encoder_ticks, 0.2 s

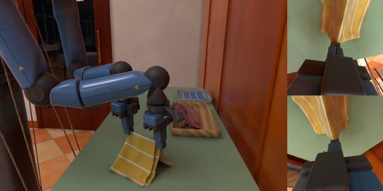R joints -11 14 87 4 -96 -132, 528 -108 118, 7 9 -99, 58 81 11, 3. L joints -40 7 96 -6 -103 3, 403 -20 119, 6 8 -99, -57 -81 -11, 7. Torso joints 756. Base. Camera 559 -714 468, -13 95 -29, 99 14 -1
1918,2206,3037,2098,956,542,3,1598,2129,3140,1977,873,2080,7,756,0,0,2048

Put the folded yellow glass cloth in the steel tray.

1937,2191,3114,2129,927,579,4,1588,2142,3182,1928,820,2023,5,756,0,0,2048
